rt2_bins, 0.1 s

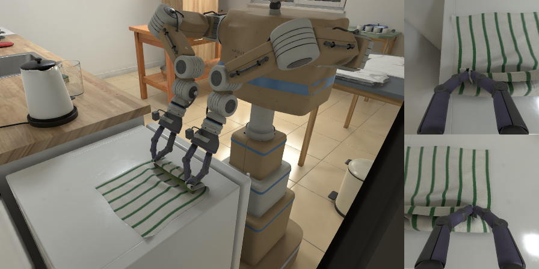R 496 -70 902, 55 0 -84, 0 -100 0, 0, tips 0 -6 147, 0 9 148. L 495 89 904, 55 1 -84, 1 -100 -1, 0, tips 0 5 147, 0 -11 147. Base. Camera 900 547 1409, -61 -61 -51, -72 70 2

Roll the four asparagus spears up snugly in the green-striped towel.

0 131 128 123 128 125 128 255 128 126 130 128 130 130 130 128 122 128 126 127 255 128 132 131 128 123 133 128 128 128
